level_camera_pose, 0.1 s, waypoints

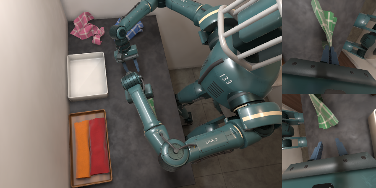R 16 951 566, 35 83 -43, -94 29 -20, 42. L 74 915 379, 32 95 0, 93 -32 17, 5. Camera 1063, 5 91 42, 100 -6 0
R504738392535583457406529480042 L518729345532595500593468517005

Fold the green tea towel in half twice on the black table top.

R505737392531582451405525480047 L519725345531595500593469517007
